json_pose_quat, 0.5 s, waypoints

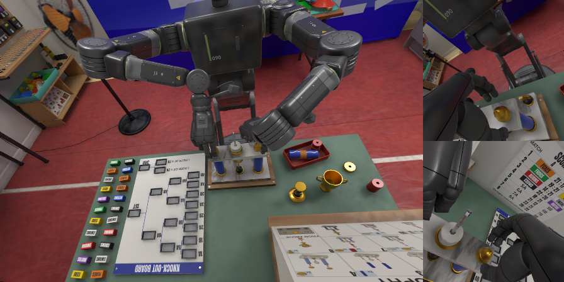R 450 -74 1086, 0 0 -100, 100 -7 0, 38, tips 15 20 124, 23 73 125, 6 73 125, -10 41 64, -22 39 58. L 451 78 1087, 0 -1 -100, 96 28 0, 53, tips 15 -13 124, 24 -81 125, 6 -81 125, -10 -41 64, -22 -39 57. Base. Camera 831 22 1641, -59 -15 -80, 0 98 -18
{"right": {"position": [0.450, -0.074, 1.086], "rotation": [0.002, -0.730, -0.684, -0.001], "gripper": 0.038, "thumb": [0.015, 0.020, 0.124], "index": [0.023, 0.073, 0.125], "middle": [0.006, 0.073, 0.125], "ring": [-0.010, 0.041, 0.064], "little": [-0.022, 0.039, 0.058]}, "left": {"position": [0.451, 0.078, 1.087], "rotation": [0.001, 0.601, 0.799, -0.003], "gripper": 0.053, "thumb": [0.015, -0.013, 0.124], "index": [0.024, -0.081, 0.125], "middle": [0.006, -0.081, 0.125], "ring": [-0.010, -0.041, 0.064], "little": [-0.022, -0.039, 0.057]}, "base": [0.000, 0.000, 0.000]}

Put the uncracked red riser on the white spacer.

{"right": {"position": [0.445, -0.111, 1.125], "rotation": [0.002, -0.663, -0.749, -0.002], "index": [0.024, 0.072, 0.125], "ring": [-0.010, 0.041, 0.065], "little": [-0.021, 0.039, 0.059]}, "left": {"position": [0.452, 0.143, 1.095], "rotation": [0.002, 0.445, 0.895, -0.001], "gripper": 0.067, "thumb": [0.016, -0.006, 0.124], "index": [0.024, -0.088, 0.125], "middle": [0.006, -0.088, 0.125], "little": [-0.021, -0.039, 0.058]}, "base": [0.001, 0.000, -0.001]}
